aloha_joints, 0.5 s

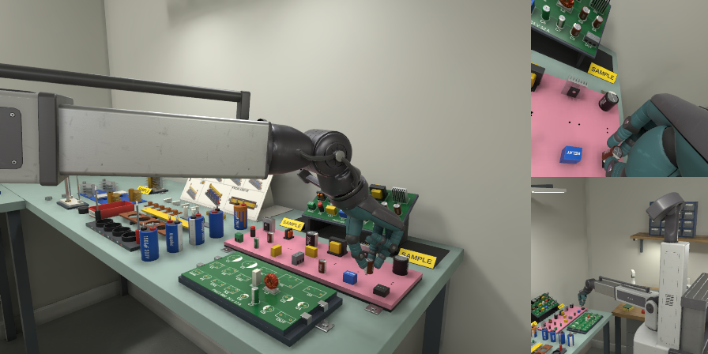R joints 20 85 219 1 -48 0, 813 -265 59, 1 1 -100, 94 -35 0, 9, tips 15 36 121, 24 60 122, 6 59 122, -8 28 66, -17 31 57. Torso joints 691. Base. Camera 309 -566 312, 64 75 -18, 76 -65 0
[0.356, 1.487, 0.219, 0.016, -0.839, -0.003, 0.09, 0.015, 0.036, 0.121, 0.024, 0.060, 0.122, 0.006, 0.059, 0.122, -0.008, 0.028, 0.066, -0.017, 0.031, 0.057, 0.691, 0.000, 0.000, 0.000]

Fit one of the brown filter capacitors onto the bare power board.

[0.248, 1.478, 0.152, -0.510, -1.044, 0.950, 0.00, 0.016, 0.046, 0.117, 0.023, 0.053, 0.120, 0.006, 0.053, 0.120, -0.008, 0.028, 0.063, -0.016, 0.031, 0.058, 0.691, 0.000, 0.000, 0.000]
